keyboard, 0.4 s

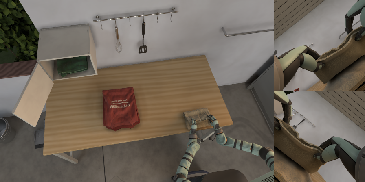R 586 1460 525, -35 42 84, -6 -90 42, 1, tips 15 34 104, 18 47 105, 5 47 104. L 452 1461 497, 6 41 91, 6 91 -42, 0, tips 14 -35 103, 18 -47 105, 4 -47 104. Base. Camera 2335, 0 89 46, 100 0 0

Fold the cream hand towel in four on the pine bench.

R> d2 f20 s15 i3 j1 x1 index 0 -1 -1 L> d2 f20 s15 i3
